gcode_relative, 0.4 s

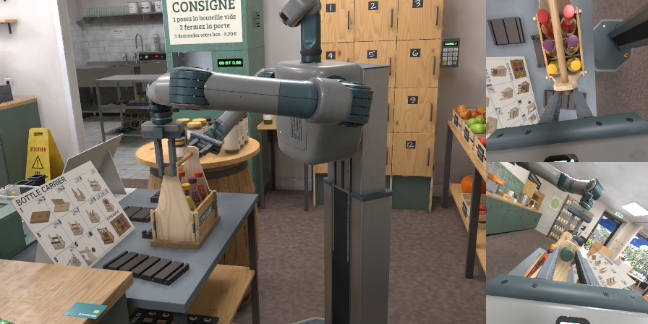R 342 -375 271, 59 81 0, 75 -55 37, 41. L 492 -169 271, -1 -1 -100, -81 59 0, 29. Base. Camera 816 1316 724, -35 -89 -28, -92 38 -5

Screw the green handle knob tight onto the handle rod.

T1 G91 G1 X0.9 Y-0.4 Z-0.1 A0.0 B0.0 C0.0 S0.5
T2 G91 G1 X0.0 Y0.0 Z0.0 A0.0 B0.0 C0.0 S0.0
